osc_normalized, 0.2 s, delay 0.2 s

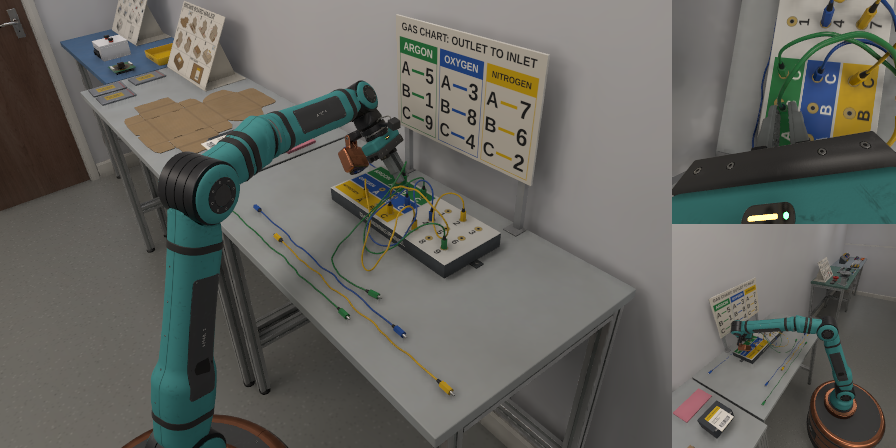R 812 183 961, 21 -52 -83, -93 -37 0, 13. Base. Camera 20 -823 1717, 41 71 -57, 83 -55 -8

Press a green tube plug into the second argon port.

[0.044, -0.031, -0.024, 0.000, 0.000, 0.000, 0.99, 0.000, 0.000, 0.000]
